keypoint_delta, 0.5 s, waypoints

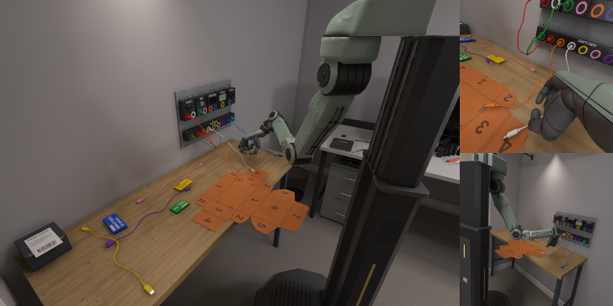R 102 605 1176, -15 92 -36, -92 0 39, 4, tips 22 40 129, 24 73 131, 8 52 89, -14 48 79. Base. Camera 689, 0 45 89, 100 0 0

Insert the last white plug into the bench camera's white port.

R480555504556494494562494467t500500500i500500500m500500500r500500500 B500500500
